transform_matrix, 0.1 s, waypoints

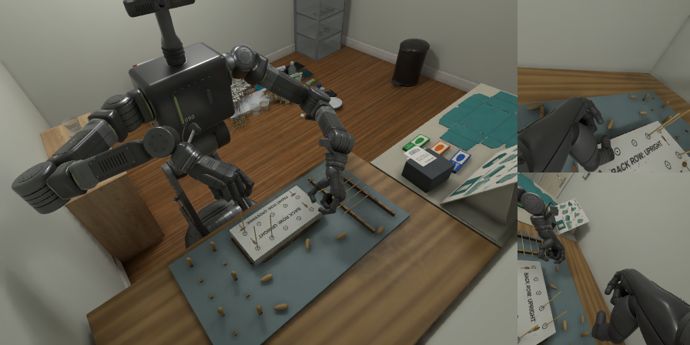R 490 -120 297, 33 5 -94, 74 61 29, 19, tips 16 23 106, 17 70 107, 6 44 74, -10 40 66, -21 39 59. L 537 109 107, -16 -76 -63, -99 13 9, 11, tips 17 -28 106, 17 -65 108, 7 -43 74, -10 -40 65, -22 -38 59. Base. Camera 929 -308 878, -59 35 -72, 60 80 -10
right matrix: -0.590 0.738 0.329 0.490 0.791 0.610 0.052 -0.120 -0.162 0.290 -0.943 0.297; gripper: 0.019; thumb: 0.016 0.023 0.106; index: 0.017 0.070 0.107; middle: 0.006 0.044 0.074; ring: -0.010 0.040 0.066; little: -0.021 0.039 0.059
left matrix: -0.009 -0.987 -0.158 0.537 -0.633 0.128 -0.763 0.109 0.774 0.094 -0.626 0.107; gripper: 0.011; thumb: 0.017 -0.028 0.106; index: 0.017 -0.065 0.108; middle: 0.007 -0.043 0.074; ring: -0.010 -0.040 0.065; little: -0.022 -0.038 0.059
base: 0.000 0.000 0.000

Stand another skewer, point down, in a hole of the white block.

right matrix: -0.578 0.747 0.330 0.490 0.800 0.598 0.047 -0.120 -0.163 0.291 -0.943 0.297; gripper: 0.020; index: 0.017 0.071 0.108; ring: -0.011 0.040 0.066
left matrix: -0.004 -0.987 -0.162 0.552 -0.849 0.089 -0.521 0.166 0.529 0.135 -0.838 0.093; gripper: 0.012; thumb: 0.017 -0.028 0.107; middle: 0.007 -0.044 0.073; ring: -0.010 -0.040 0.066; little: -0.021 -0.039 0.060
